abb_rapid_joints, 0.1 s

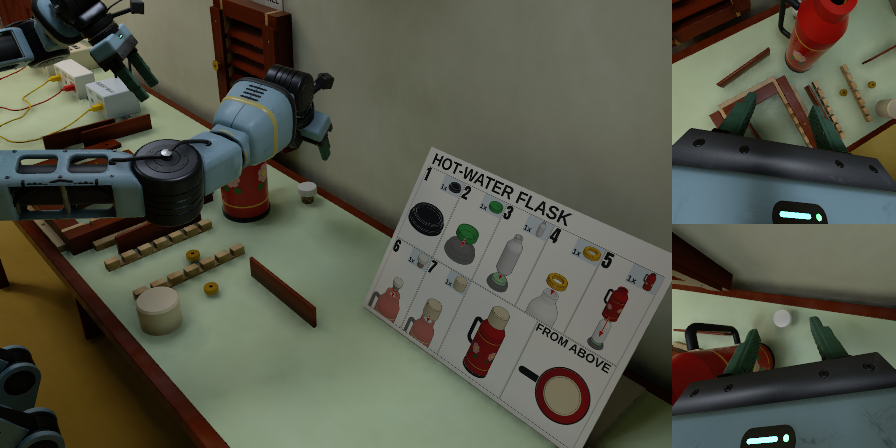R joints 110 30 -73 63 -95 64 3, 730 -181 160, 42 39 -82, 49 -86 -15, 66. L joints 109 27 -58 117 -109 99 47, 494 56 264, 42 -28 -86, -55 -83 0, 70. Torso joints 394. Base. Camera 121 -1189 740, 47 70 -54, 83 -56 0
T_ROB_R: MoveAbsJ [109.9,30.0,-72.9,63.1,-94.8,64.3,2.7], vmax, fine, tool0;
T_ROB_R: g_MoveTo 65.9;
T_ROB_L: MoveAbsJ [109.0,27.4,-57.7,117.4,-109.0,99.1,47.3], vmax, fine, tool0;
T_ROB_L: g_MoveTo 69.7;
Set_torso [394.0];
Set_base [0.0,0.0,0.0];

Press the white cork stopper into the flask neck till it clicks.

T_ROB_R: MoveAbsJ [104.8,28.3,-70.1,58.6,-90.2,59.2,-22.7], vmax, fine, tool0;
Set_base [0.1,0.0,0.0];
